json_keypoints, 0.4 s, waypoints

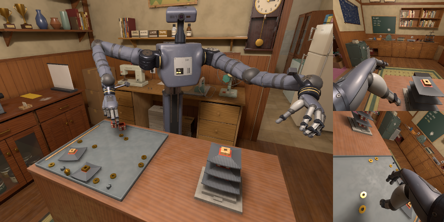R 297 -453 154, 1 1 -100, 100 1 1, 55, tips 15 12 125, 24 82 126, 6 81 125, -10 40 66, -21 39 59. L 786 144 293, 3 -70 -71, -93 24 -28, 96, tips 15 12 123, 21 -106 124, 4 -106 125, -13 -107 122, -28 -104 102. Base. Camera 1151 -387 580, -88 23 -42, 26 97 -1
{"right": {"points": [295.6, -453.9, 274.2, 258.9, -453.2, 153.9, 334.2, -452.8, 154.5], "thumb": [15.2, 11.5, 124.6], "index": [23.7, 82.3, 125.8], "middle": [5.8, 81.4, 125.4], "ring": [-9.6, 40.4, 65.6], "little": [-21.1, 38.8, 59.3]}, "left": {"points": [782.3, 228.6, 379.0, 732.1, 158.4, 277.4, 840.0, 130.5, 309.5], "thumb": [15.1, 12.0, 123.1], "index": [21.1, -105.7, 124.2], "middle": [4.0, -106.2, 125.3], "ring": [-12.5, -106.9, 121.5], "little": [-28.1, -104.4, 102.2]}, "base": [0.0, 0.0, 0.000]}

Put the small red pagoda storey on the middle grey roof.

{"right": {"points": [177.5, -455.1, 211.5, 140.1, -460.7, 91.5, 214.7, -449.0, 91.5], "thumb": [15.4, 11.6, 124.6], "index": [23.7, 82.4, 125.8], "ring": [-9.8, 40.2, 65.4], "little": [-20.8, 38.8, 59.3]}, "left": {"points": [782.7, 228.9, 378.6, 732.5, 158.7, 277.0, 840.5, 130.9, 309.1]}}
